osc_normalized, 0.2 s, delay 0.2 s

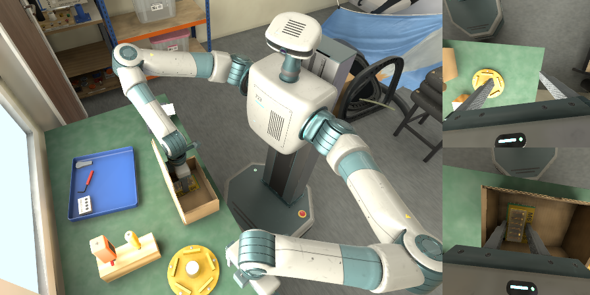R 483 -99 825, 0 0 -100, 22 98 0, 53. L 565 371 1000, 0 0 -100, 0 100 0, 128. Base. Camera 728 472 1815, -38 -49 -78, -78 63 -1

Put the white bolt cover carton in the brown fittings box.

[0.001, 0.002, 0.089, 0.000, 0.000, 0.000, 0.24, 0.000, 0.000, 0.000, 0.000, 0.000, 0.000, -1.00, 0.000, 0.000, 0.000]
